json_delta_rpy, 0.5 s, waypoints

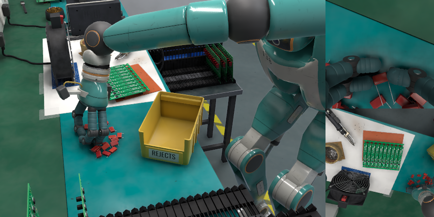R 393 -288 338, 0 0 -100, 0 100 0, 126, tips 0 -75 146, 12 74 147, -12 74 147. L 655 -105 3, 36 15 -92, 4 -99 -14, 10, tips 0 16 129, 12 -7 131, -12 -15 131. Camera 864 514 539, -46 -67 -58, -82 57 0

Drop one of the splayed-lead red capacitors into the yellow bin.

{"right": {"position": {"x": 0.4, "y": 0.0, "z": -0.1}}, "left": {"position": {"x": 0.1, "y": -0.1, "z": 14.4}, "rotation": {"roll": -0.1, "pitch": 0.0, "yaw": 0.0}, "grip": 0.00, "thumb": {"thumb_x": 0.0, "thumb_y": -5.0, "thumb_z": -1.5}, "index": {"index_x": 0.0, "index_y": 2.1, "index_z": -1.8}, "middle": {"middle_x": 0.0, "middle_y": 5.1, "middle_z": -2.1}}}
